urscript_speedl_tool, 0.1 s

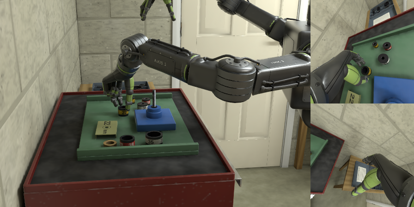R 11 159 1495, 0 100 0, -99 0 17, 96, tips 15 -12 123, 21 106 124, 4 106 125, -13 107 122, -28 104 102. L -102 383 1125, 1 100 1, 59 0 -81, 38, tips 15 -20 125, 24 -73 126, 6 -73 125, -10 -41 66, -21 -39 60. Base. Camera 431, 0 32 95, 100 0 0

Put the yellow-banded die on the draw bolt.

speedl(in_tool([0.000, 0.000, 0.000, 0.00, 0.00, 0.00]), a=5) # right
rq_move(0) # right
set_thumb([0.000, 0.000, 0.000]) # right
set_index([0.000, 0.000, 0.000]) # right
set_middle([0.000, 0.000, 0.000]) # right
set_ring([0.000, 0.000, 0.000]) # right
set_little([0.000, 0.000, 0.000]) # right
speedl(in_tool([0.004, -0.005, 0.029, 0.00, 0.00, 0.00]), a=5) # left
rq_move(175) # left
set_thumb([0.001, -0.013, 0.000]) # left
set_index([0.000, 0.012, 0.000]) # left
set_middle([0.000, 0.011, 0.000]) # left
set_ring([0.000, 0.000, 0.000]) # left
set_little([0.000, 0.000, 0.000]) # left
set_base([0.000, 0.000, 0.00])
